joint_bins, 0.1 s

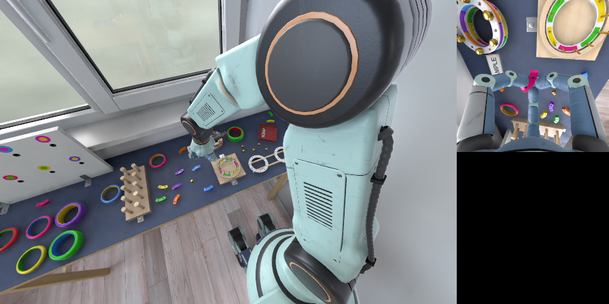R joints -20 13 117 -13 31 -121, 410 138 83, 16 0 -99, -86 49 -14, 12, tips 0 -17 132, 10 7 131, -10 7 131. Torso joints 183. Base. Camera 43 182 640, 51 -22 -83, -39 -92 0

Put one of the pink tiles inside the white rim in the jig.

130 126 131 133 131 154 0 128 128 128 128 128 128 128 128 127 128 128 128 128
